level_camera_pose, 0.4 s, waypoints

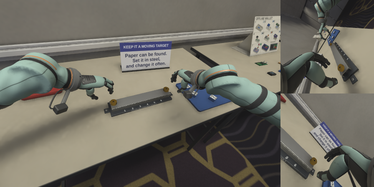R 181 324 391, -6 95 30, -30 -30 90, 41, tips 13 12 104, 20 66 106, 5 66 105. L -116 319 311, 8 95 30, -84 23 -48, 42, tips 13 -12 104, 20 -67 105, 5 -66 105. Base. Head -14 27. Camera 1222, 5 70 71, 100 -7 0
R545581348494595530470470590041t500500500i500500500m500500500 L471580328508595530416523452042t500500500i500500500m500500500 B500500500 E500500

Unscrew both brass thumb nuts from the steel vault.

R539588354499600503469497595041 L478588330501600503414502448041 E501500
